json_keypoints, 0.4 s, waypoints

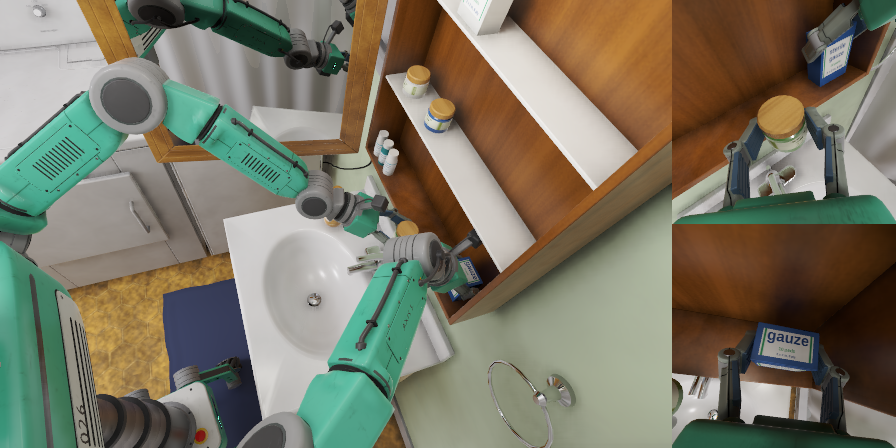R 787 -116 405, 69 -13 -71, -19 -98 0, 58. L 737 22 388, 75 -52 -41, -57 -82 0, 46. Base. Camera 378 -240 1058, 30 44 -85, 89 -45 8
{"right": {"points": [704.1, -100.1, 490.1, 794.8, -78.1, 405.3, 779.9, -154.3, 405.2]}, "left": {"points": [647.8, 84.3, 437.7, 718.4, -5.6, 388.5, 756.4, 48.9, 388.3]}, "base": [0.0, 0.0, 0.000]}

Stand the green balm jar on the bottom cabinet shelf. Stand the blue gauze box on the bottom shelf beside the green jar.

{"right": {"points": [706.0, -99.9, 486.1, 796.1, -83.7, 401.3, 782.2, -150.5, 401.2]}, "left": {"points": [698.3, 41.0, 427.1, 772.3, -45.0, 378.5, 805.1, 2.8, 378.3]}, "base": [0.1, 0.5, 0.000]}
